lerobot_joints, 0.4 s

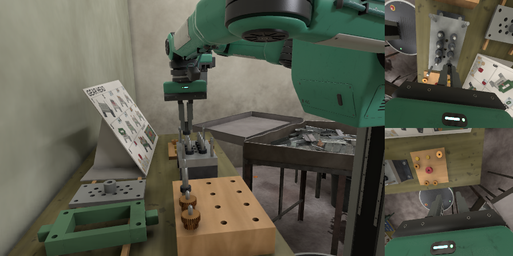R joints 108 67 -95 131 -77 94 -116, 420 -289 1048, 1 1 -100, 0 -100 -1, 36. L joints 98 14 -97 99 -83 84 -9, 522 -38 975, 0 0 -100, 100 -6 0, 8. Torso joints 611. Camera 617 655 1141, -15 -96 -24, -99 17 -4
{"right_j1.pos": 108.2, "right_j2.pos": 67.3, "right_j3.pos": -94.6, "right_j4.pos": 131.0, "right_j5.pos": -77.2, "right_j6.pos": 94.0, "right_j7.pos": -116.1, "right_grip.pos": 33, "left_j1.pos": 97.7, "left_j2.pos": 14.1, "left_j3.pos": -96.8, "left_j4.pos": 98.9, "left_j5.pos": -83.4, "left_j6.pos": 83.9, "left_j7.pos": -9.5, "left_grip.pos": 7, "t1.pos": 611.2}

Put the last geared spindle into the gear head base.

{"right_j1.pos": 108.2, "right_j2.pos": 67.3, "right_j3.pos": -94.6, "right_j4.pos": 131.0, "right_j5.pos": -77.2, "right_j6.pos": 94.0, "right_j7.pos": -116.1, "right_grip.pos": 33, "left_j1.pos": 97.7, "left_j2.pos": 14.4, "left_j3.pos": -96.9, "left_j4.pos": 99.3, "left_j5.pos": -83.7, "left_j6.pos": 83.7, "left_j7.pos": -9.4, "left_grip.pos": 0, "t1.pos": 611.2}
